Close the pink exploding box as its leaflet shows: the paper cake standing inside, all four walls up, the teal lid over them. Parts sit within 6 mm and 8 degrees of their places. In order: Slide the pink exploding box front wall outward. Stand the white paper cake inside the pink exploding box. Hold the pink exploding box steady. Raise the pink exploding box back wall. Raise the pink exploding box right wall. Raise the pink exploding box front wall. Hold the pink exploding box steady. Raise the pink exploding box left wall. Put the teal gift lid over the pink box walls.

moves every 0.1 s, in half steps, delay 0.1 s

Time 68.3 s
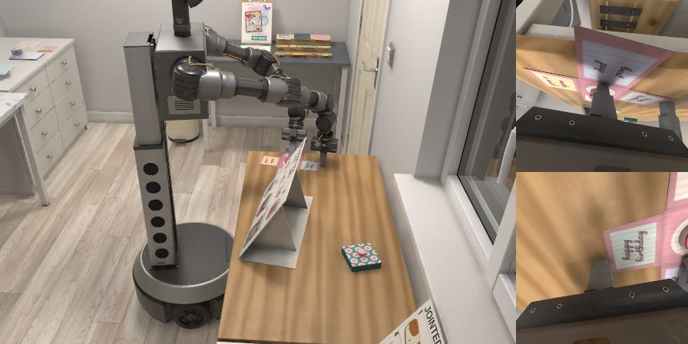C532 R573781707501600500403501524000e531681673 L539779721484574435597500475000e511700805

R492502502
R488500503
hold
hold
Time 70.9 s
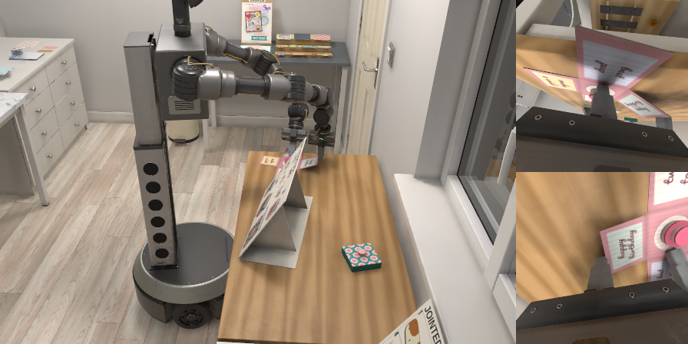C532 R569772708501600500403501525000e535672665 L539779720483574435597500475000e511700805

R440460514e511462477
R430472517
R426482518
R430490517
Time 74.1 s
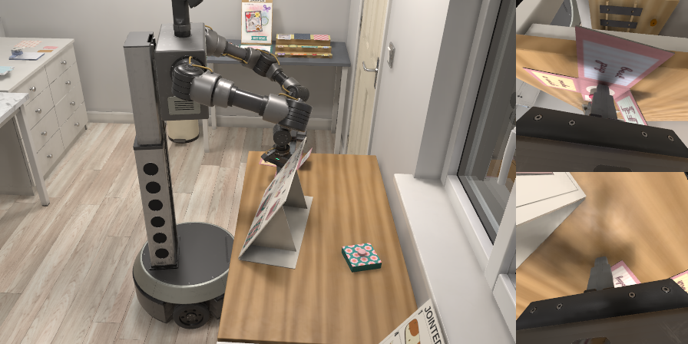C532 R526781677500600500422500563000e534682626 L539779720483574435597500475000e511700805

R505500511
hold
hold
hold
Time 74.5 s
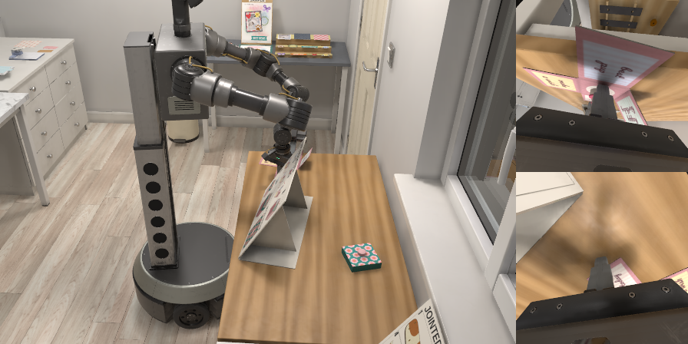C532 R527781679500600500422500563000e534682627 L539779720483574435597500475000e511700805

R499498502500502500500
R499496504
R499492506
R501486506
R502476508
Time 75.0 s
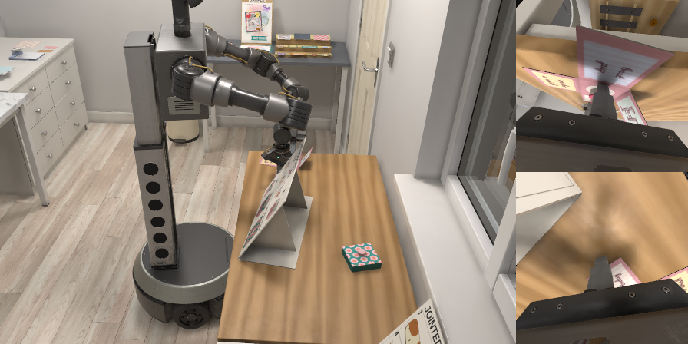C532 R526780679500600499423501563000e534681627 L539779720483574435597500475000e511700805

R502470510
R503468512
R506468515
R506468517
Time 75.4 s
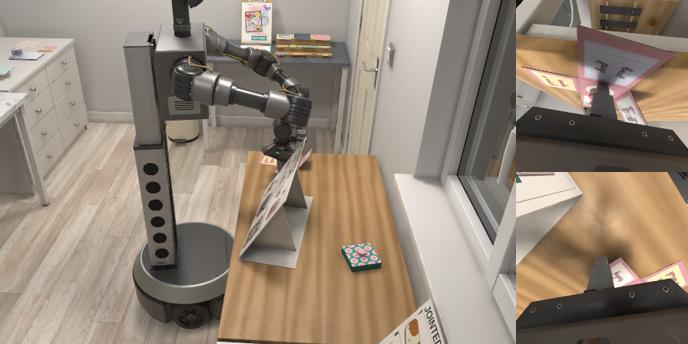C532 R526775680500600499423501563000e535677628 L539779721483574435597500475000e511700805

R506474515
R501496496
R493524473e494510475
R492548467
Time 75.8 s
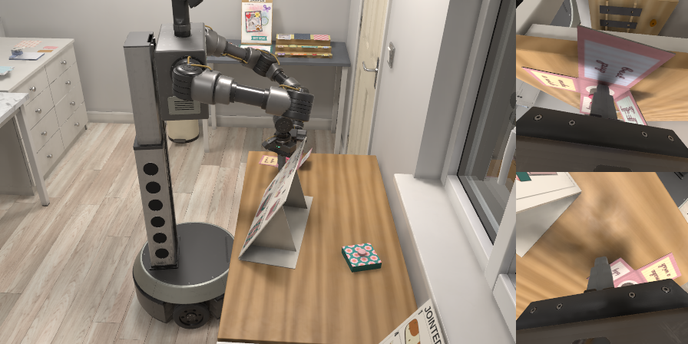C532 R527772681500600499423500563000e535676627 L539779721484574435597500475000e511700805

R497556480
R502536501
R505506513
R505478519
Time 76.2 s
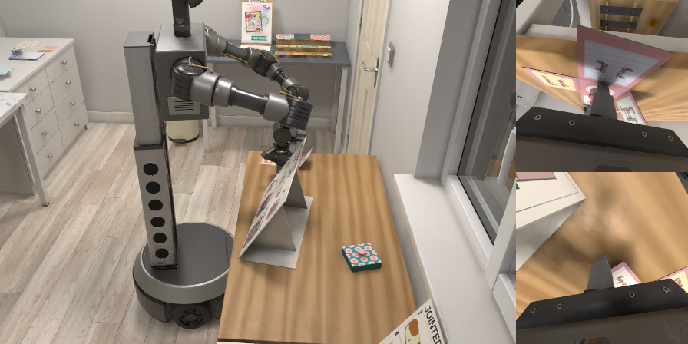C532 R526780678500600500423500563000e534681627 L539779721483574435597500475000e511700805

R505462519
R507452527
R511448538
R514452550
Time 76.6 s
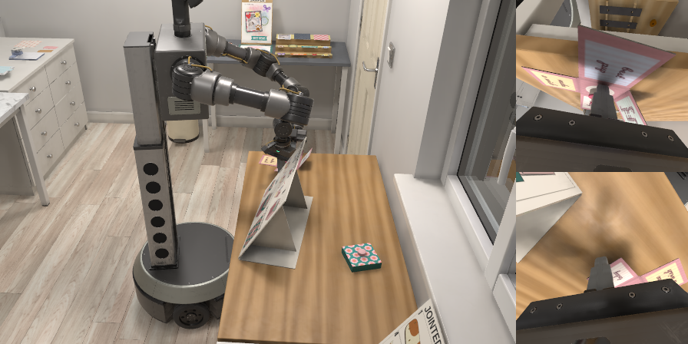C532 R527772682500600499423501563000e536675630 L539779721484575435597500475000e511700805

R517458564
R520470573
R523482577e505484565
R519490571e503486563
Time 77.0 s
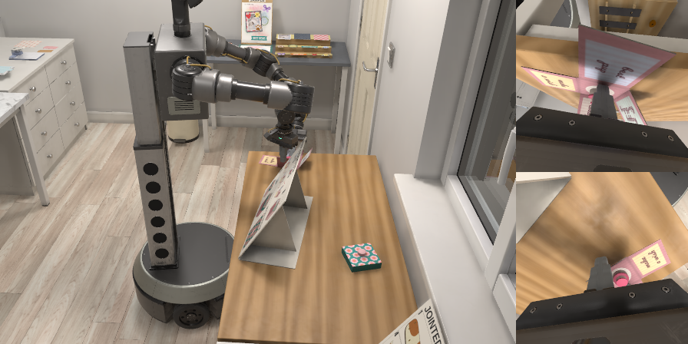C532 R530764694500600499423500563000e538670641 L539779721484574435597500475000e511700805

R517500564
R515510554
R513514544
R509512529
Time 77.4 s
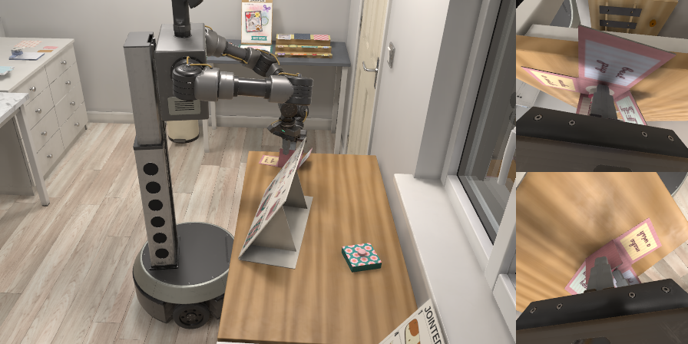C532 R533765706500600499423500563000e537671653 L539779721484574435597500475000e511700805

R505508513
R497496486
R491486463
R486484444
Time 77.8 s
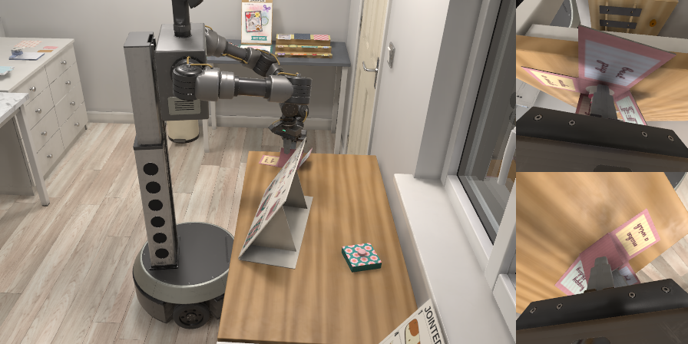C532 R533765707500600500423500563000e537670651 L539779721484574435597500475000e511700805

R485488436
R486478440e503470444
R486466458e503448468
R468478506500488502500e503458520
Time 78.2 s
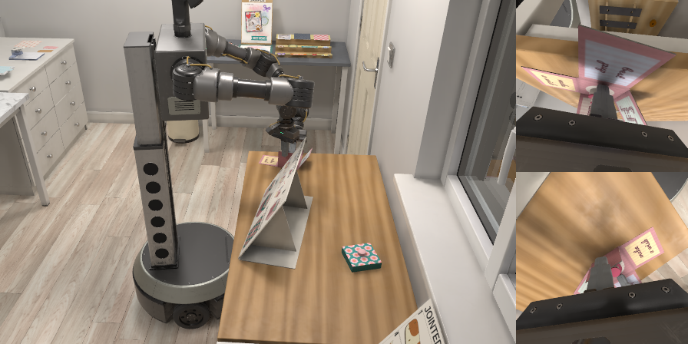C532 R530761695501600500423500563000e538665641 L539779721484574435597500475000e511700805

R447504554500474502500
R435524581498466500500
R433524588500466500500
R432524586500468500500
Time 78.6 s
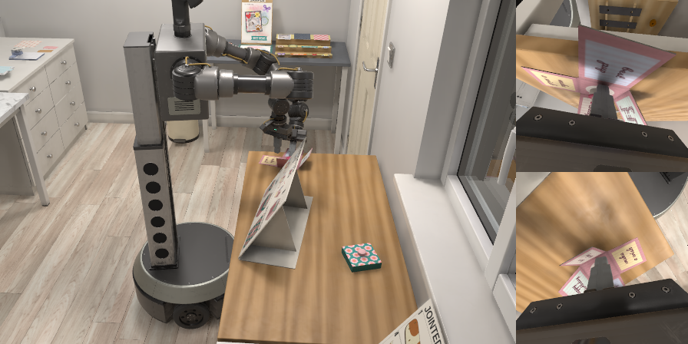C532 R520762705500600500413500549000e537666657 L539779720484574435597500475000e511700805

R433526582500468500500
R440530574500470500500
R449540562500476500500
R465554541500484502500
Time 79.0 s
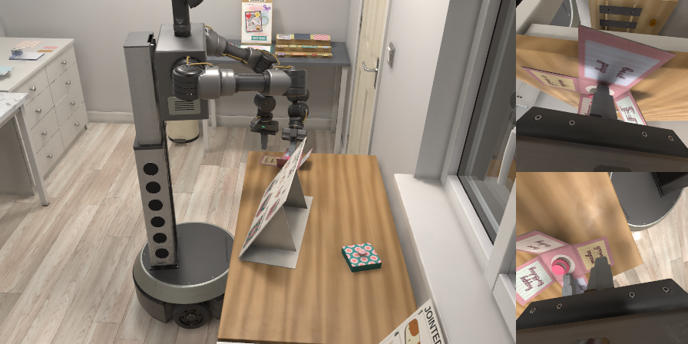C532 R507767721500600500405500530000e532673675 L539779720484574435597500475000e511700805

R478564520
R491556504502498500500
R498544499
R502528500
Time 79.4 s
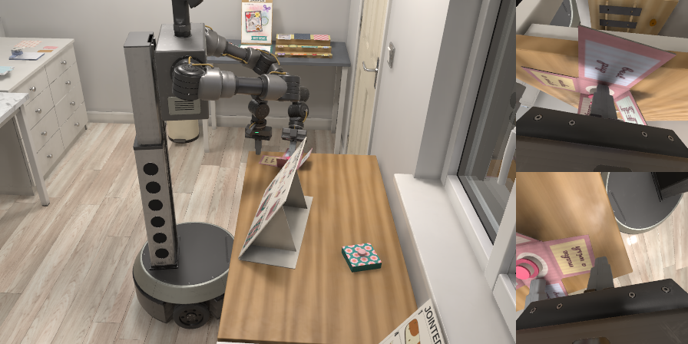C532 R503778725500600500403500525000e529682678 L539779720484574435597500475000e511700805

R504520499
R504510499
R506504499
R510502498
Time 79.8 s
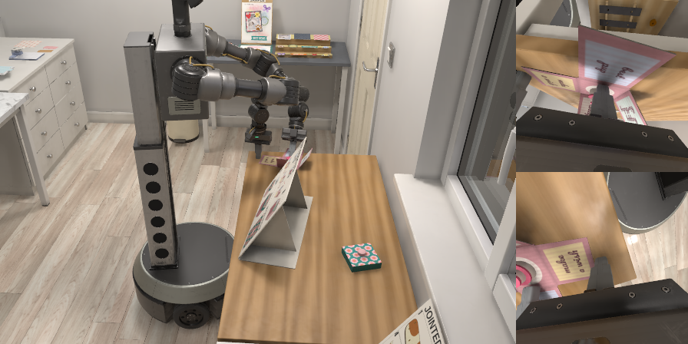C532 R503781725500600500403500525000e529683678 L539779720484574435597500475000e511700805

R514502497
R511500495
hold
hold
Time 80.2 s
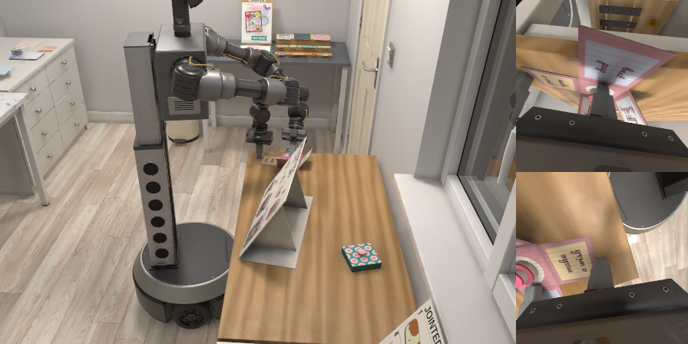C532 R504781725500600500403500525000e529683677 L539779720484574435597500475000e511700805

hold
R507500502500502500500
R507496504500504500500
R507490504
R507484502500502498500
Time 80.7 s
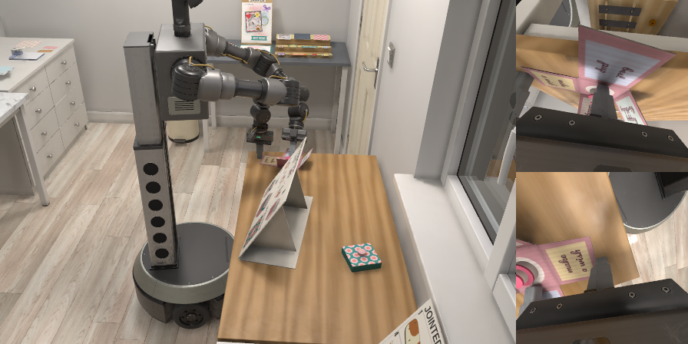C532 R505781725499600500404499527000e529683677 L540779720484574435597499476000e511700805

R508478500
R512472499
R514468499
R518466496
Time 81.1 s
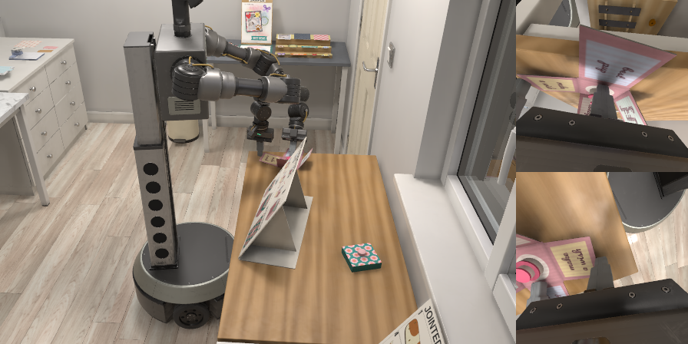C532 R506776725499600500404499527000e530679676 L540779720484574435597499476000e511700805

R519468495
R518472496
R499496502
R475524508 L496508501500500502500
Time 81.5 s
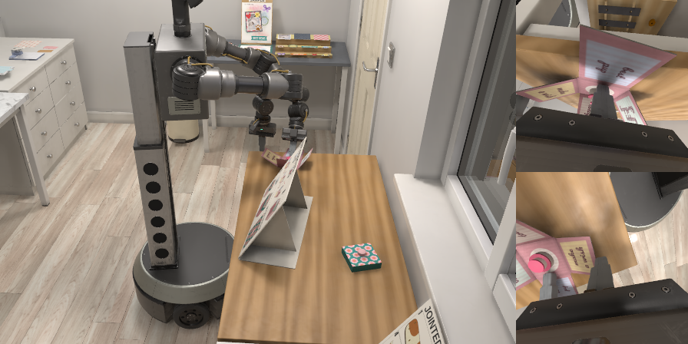C532 R508771724499600500404499527000e531676675 L540779720484574435597499476000e511700805

R471548509
R482556504
R502536500
R514506497
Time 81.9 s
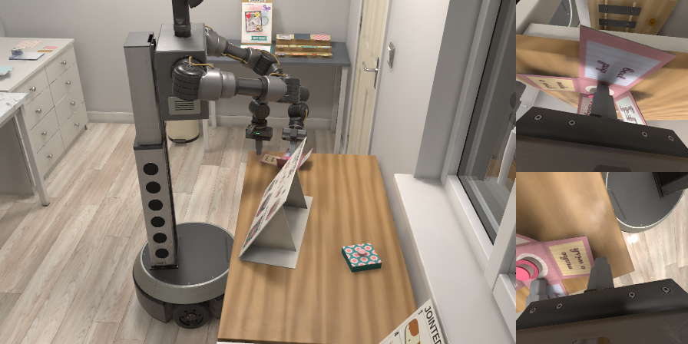C532 R504780726500600500404500527000e529683678 L540779720484574435597499476000e510700805

R519476495
R519460495
R527452492e515454486
R538450489
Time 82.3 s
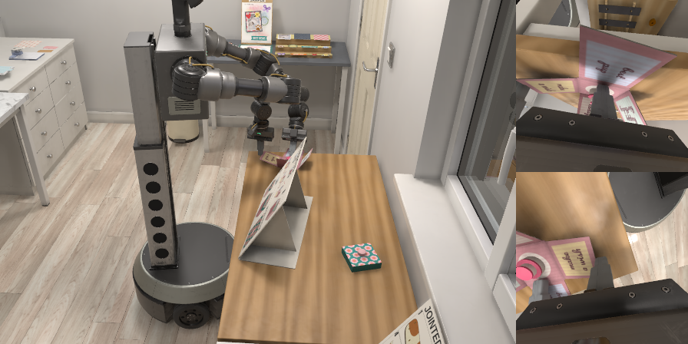C532 R506775725499600500404499527000e531678675 L540779720484574435597499476000e510700805

R552452485
R562458483
R573470480
R577482479
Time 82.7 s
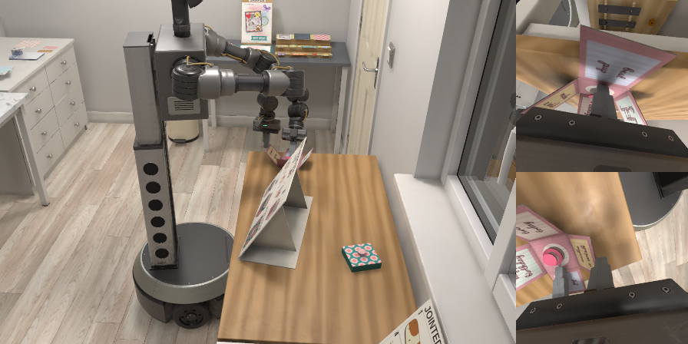C532 R516765722499600500404499527000e534670670 L540779720484574435597499476000e510700805

R573490480
R564500483
R554510485
R544514487
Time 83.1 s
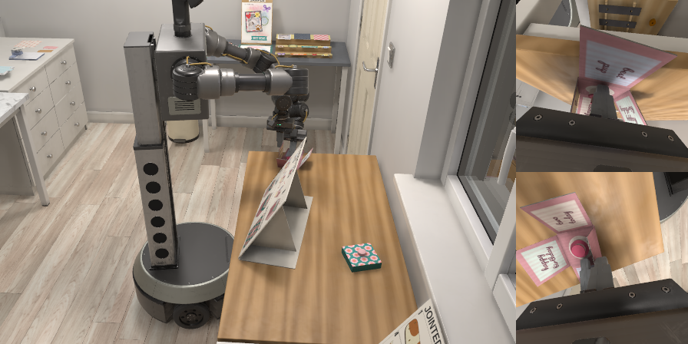C532 R529764718500600500404500527000e535668664 L540779720484574435597499476000e510700805

R529512491
R515508494
R488496503e499492506
R465486510
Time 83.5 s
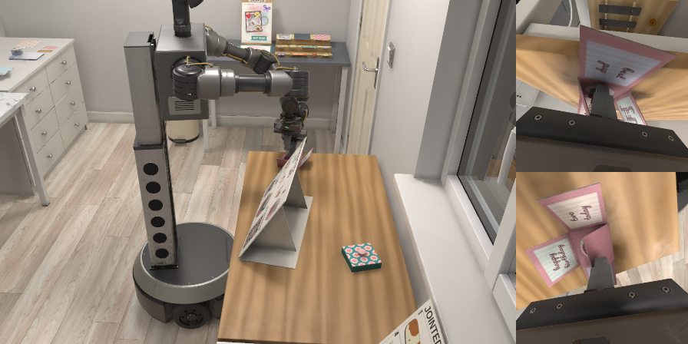C532 R534766717500600500404500527000e536668663 L540779720484574435597500476000e510700805

R445484517
R437486519
R440476516
R457464508500500500540
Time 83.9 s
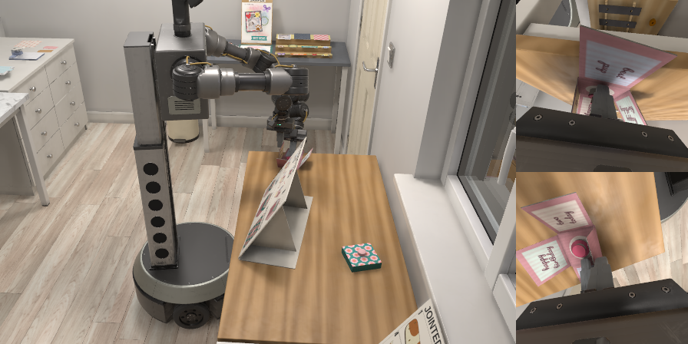C532 R523763720500600500404500527000e535667667 L540779720484574435597500476000e510700805

R493466481508500498540
R530480452518500496540 L496508501
R551490430523500494535e520494368
R554494427525500494500e511500357
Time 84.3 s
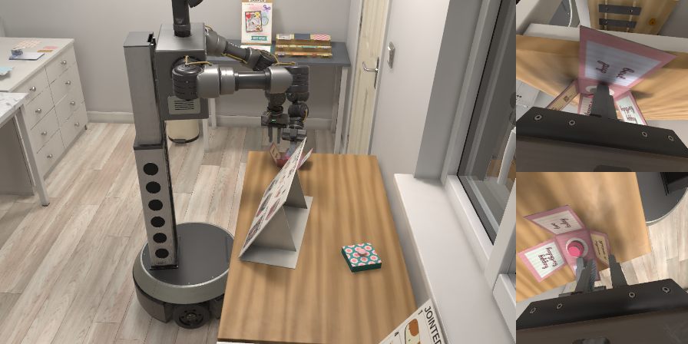C532 R524757715502600507404500527039e538664653 L540779721484574435597499476000e510700805

R551492430525500494500e499502360
R549492437523500494500
R533494457516500496500
hold
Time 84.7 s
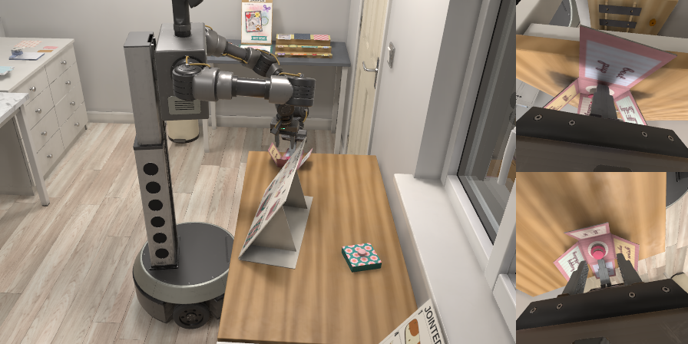C532 R534756702507597523404500527053e537665628 L540779721484574435597500476000e510700805

hold
hold
hold
hold
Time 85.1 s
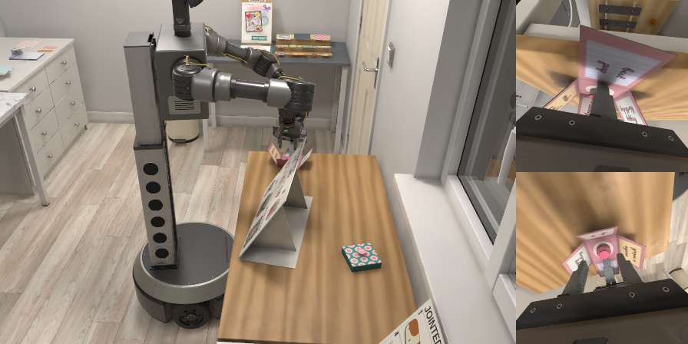C532 R534755701507597525404500527053e537665627 L540779721484574435597500476000e510700805

R502532508 L502490516502504501500
R504562518500502500500 L507474529504508499500
R505578521 L516466541516508496500
R505572519 L515472546527504492500
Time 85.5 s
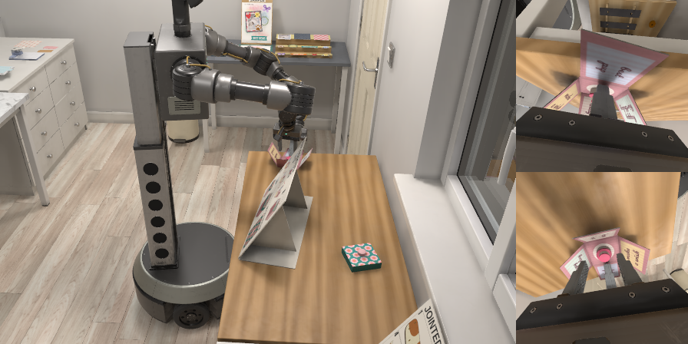C532 R535763703507597525404500528053e536673631 L540776724482575437596500473000e512696807

R502566518e495546524 L516478548538502489500
R504560516e495540522 L514482548544500487500e528438487
R505548513e494534518 L516482548548500486500
R504538509500502500500e495528512 L517482552548500486500
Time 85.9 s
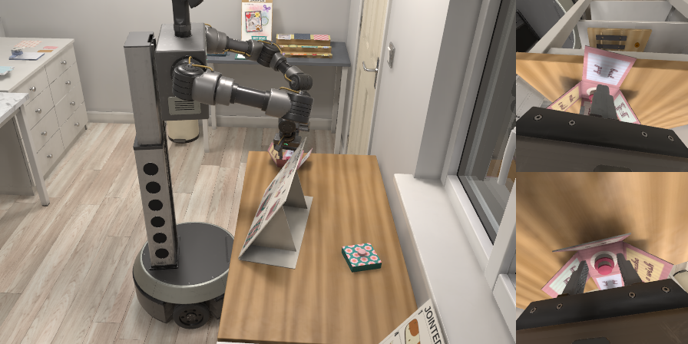C532 R536776707507597525404500528053e535681635 L543772734488590459596500472000e517684806

R501528506e496520509 L517486552550502486500
R499520502 L515490552548502486500
R500510500 L513500544540500488500
L510514535529500491500
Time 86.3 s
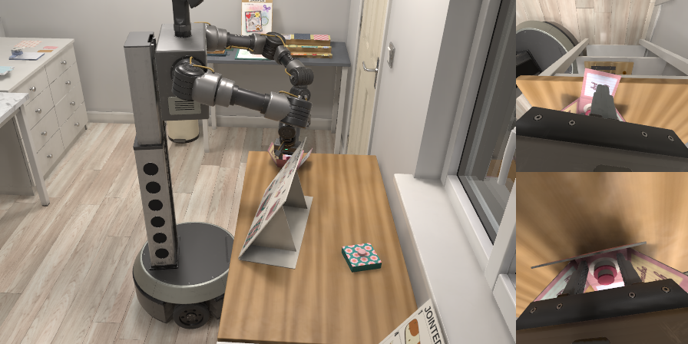C532 R536781708507597525404500529052e535684636 L546770744497599490596500471000e521676798

R500508500500500500500 L508534523516500496500
L506548515
L501550506
L502540501
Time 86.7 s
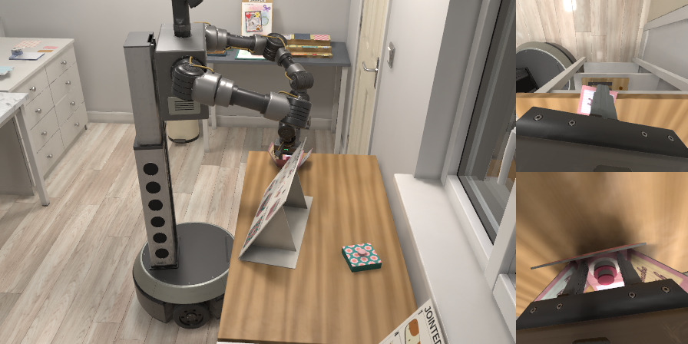C532 R536781708507597525404500529052e535684636 L548776748500600500596500471000e521680795

L500530498
L501520498
L499512496
L499504496
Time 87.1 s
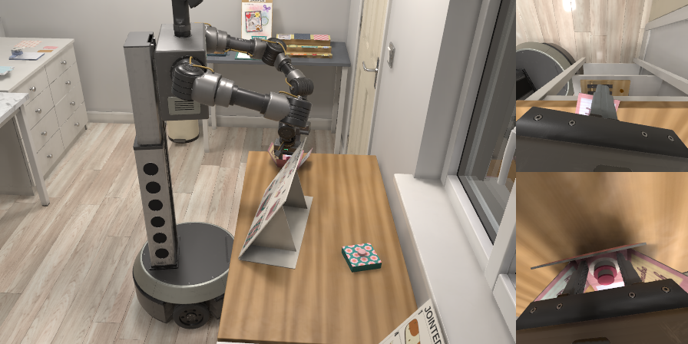C532 R536781708507597525404500529052e535684636 L548782748500600500596500471000e521683793

L498500492
L498498490
hold
hold
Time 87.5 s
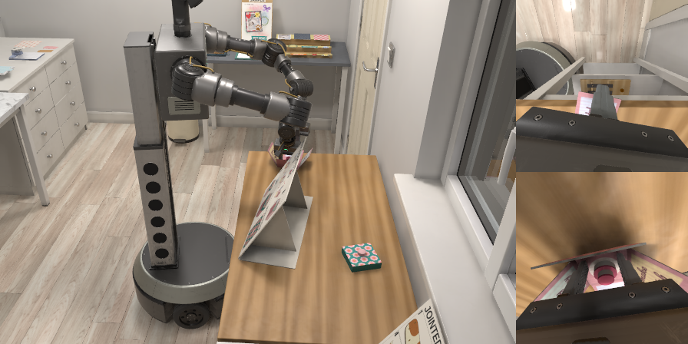C532 R536781708507597525404500529052e535684636 L547782747500600500596500472000e521683793

hold
L499498494
L499496494
L501490494
L500484492
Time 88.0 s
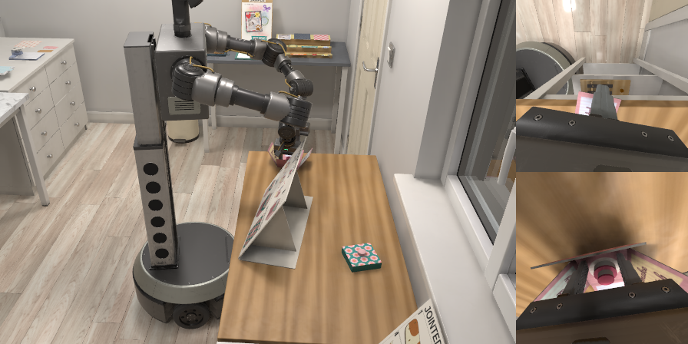C532 R536781708507597525404500528052e535684636 L547781747500600500596500472000e521683792

L498476490
L497472488
L497468486
L496468482
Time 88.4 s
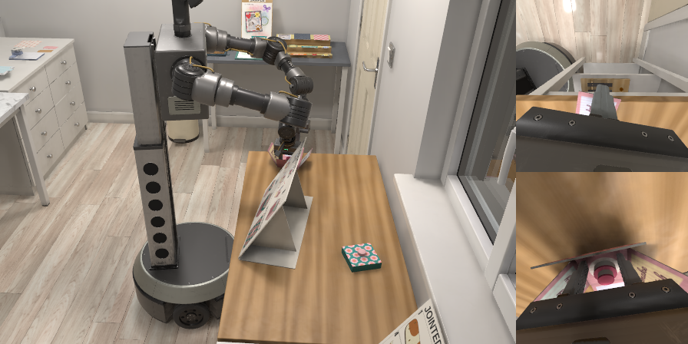C532 R536781708507597524404500528052e535684636 L547777746500600501596500472000e522679793

L495468479
L495474481
L502498501
L508524527
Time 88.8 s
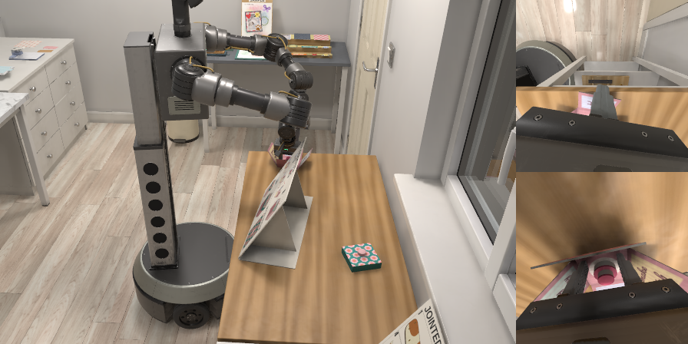C532 R536781708507597525404500529052e535684636 L546771744500600500596500472000e522677793

L510550533
L507556519500500500500
L500538498
L499506486e503498487
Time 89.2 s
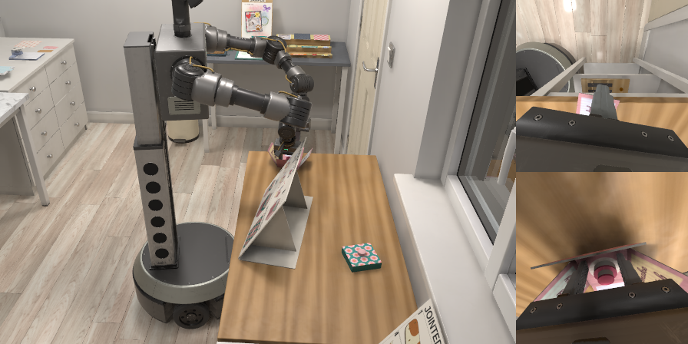C532 R536781708507597524404500529052e535684636 L548780748500600500596500471000e521683793

L496476483
L495460481
L491452471496500501500
L489452462490500502500
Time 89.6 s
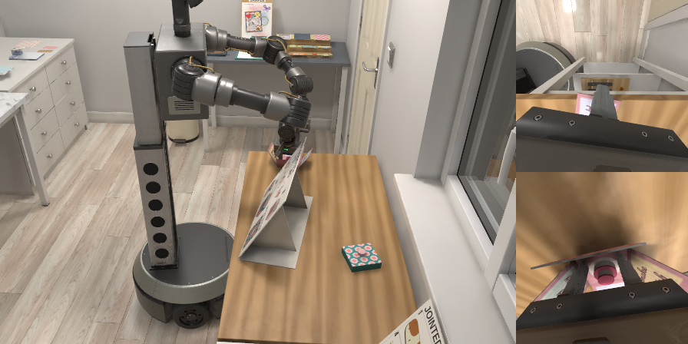C532 R536781708507597525404500529052e535684636 L547775745500600501596500471000e522678793

L485456448479500507500
L480462435469500509500
L479472431464500511500
L480480433464500511500
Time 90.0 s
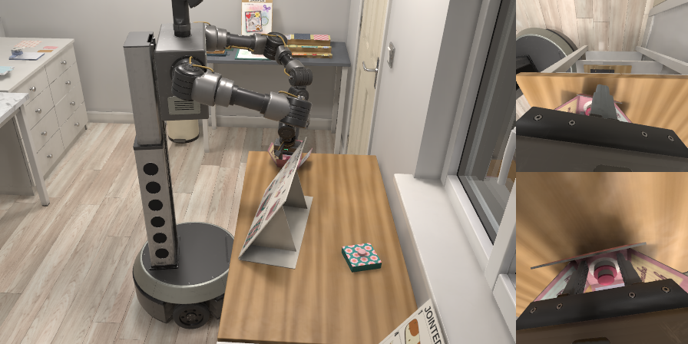C532 R536781708507597525404500528052e535684636 L544766735496599486596500472000e521677796

L482492434464502513500
L483504438465500510500
L485512446477500508500
L487516456
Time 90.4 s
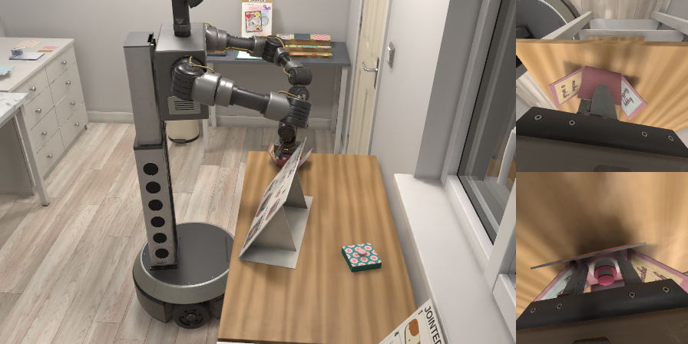C532 R536781708507597525404500529052e535684636 L540765722489592463596500472000e519684798

L493514469
hold
L505494513
L511486536502500500500e498478527
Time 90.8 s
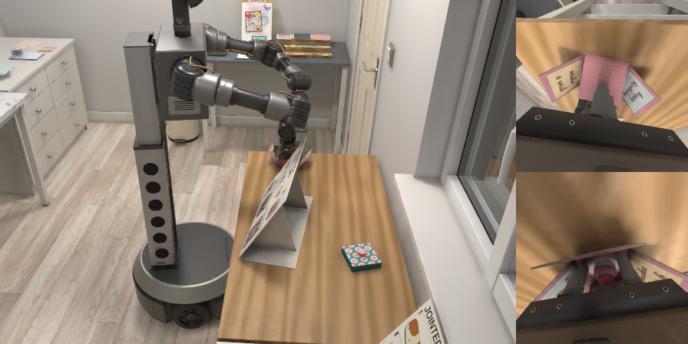C532 R536781708507597525404500529052e535684636 L539767717488592462596500471000e519685796

L517484555513500495500
L519486563527500492500
L520472559531500491500
L516458550527500493500
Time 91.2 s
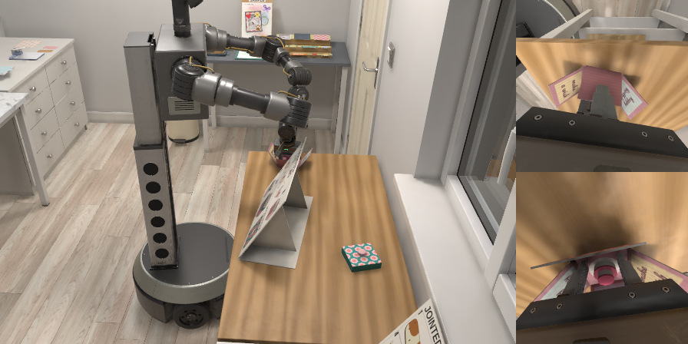C532 R536781708507597525404500529052e535684636 L542764728492596472596500471000e521677798

L515454544518500496500
L511460538
L508476527
hold
